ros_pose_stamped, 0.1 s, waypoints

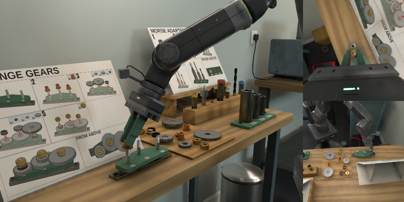R 625 219 87, 36 34 -87, 68 -73 0, 18. Camera 374 917 365, 25 -94 -23, -97 -26 0
pose: {position: {x: 0.6247, y: 0.2194, z: 0.0868}, orientation: {x: -0.899, y: -0.355, z: -0.237, w: 0.094}}
gripper: {position: 0.0183}

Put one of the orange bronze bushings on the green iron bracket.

pose: {position: {x: 0.6247, y: 0.2190, z: 0.0790}, orientation: {x: -0.899, y: -0.356, z: -0.238, w: 0.091}}
gripper: {position: 0.0078}
